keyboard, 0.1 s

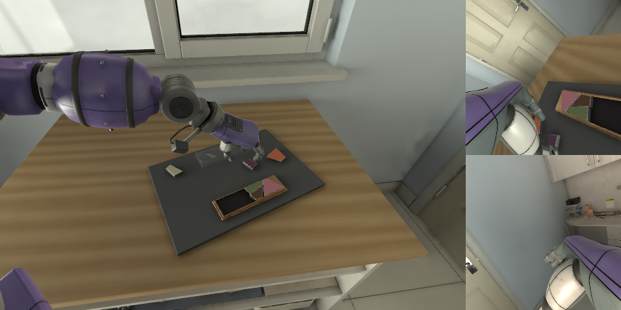R 472 15 -123, 67 60 43, 54 0 -84, 96, tips 15 -12 123, 21 106 124, 4 106 125, -13 107 122. L 27 370 401, 10 95 31, -99 9 7, 27, tips 15 -18 124, 15 -76 125, 6 -43 74, -10 -40 66. Base. Head 35 42. Camera 451, 0 67 74, 100 0 0

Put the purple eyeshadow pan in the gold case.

L> d4 f1 w8 k3 q8 l2
